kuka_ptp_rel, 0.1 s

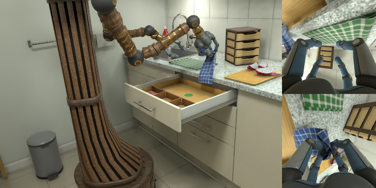R joints -64 35 60 109 -14 -91 14, 754 8 1044, 55 26 -80, 81 -40 42, 5, tips 0 -14 174, 11 0 172, 2 11 172, -10 -4 172. L joints 96 56 -117 137 17 -58 4, 603 290 1019, 76 -15 -64, -38 70 -61, 72, tips 0 46 179, 46 0 179, 0 -46 179, -46 0 179. Torso joints 454. Base. Camera 101 -1552 1413, 9 93 -35, 99 -13 -8

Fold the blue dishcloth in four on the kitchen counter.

R: PTP_REL {A1 0.92, A2 0.86, A3 -0.63, A4 -1.92, A5 -0.71, A6 0.56, A7 0.00}
R: GRIP(0.0)
L: GRIP(72.2)
